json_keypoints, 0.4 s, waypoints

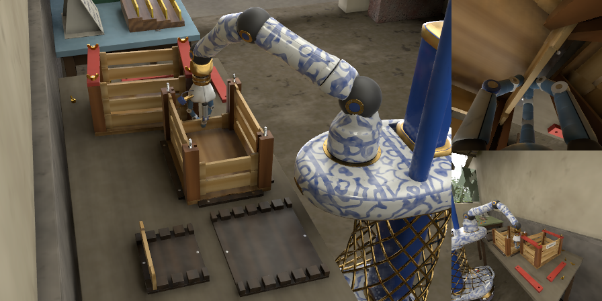R 387 -446 835, 2 5 -100, 1 -100 -5, 5, tips 0 -13 147, 6 7 143, -6 7 144. Base. Camera 747 1199 1953, -21 -78 -59, -97 26 0
{"arm": {"points": [384.0, -451.8, 954.4, 386.6, -433.7, 835.1, 386.9, -458.6, 833.9], "thumb": [0.0, -13.4, 146.8], "index": [5.9, 6.8, 143.4], "middle": [-5.9, 6.8, 143.5]}, "base": [0.0, 0.0, 0.000]}

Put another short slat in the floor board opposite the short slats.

{"arm": {"points": [384.1, -452.4, 954.1, 386.5, -429.3, 835.1, 387.0, -463.6, 833.4], "thumb": [0.0, -18.5, 146.2], "index": [10.8, 9.1, 143.3], "middle": [-10.8, 9.0, 143.5]}, "base": [0.0, 0.1, 0.000]}
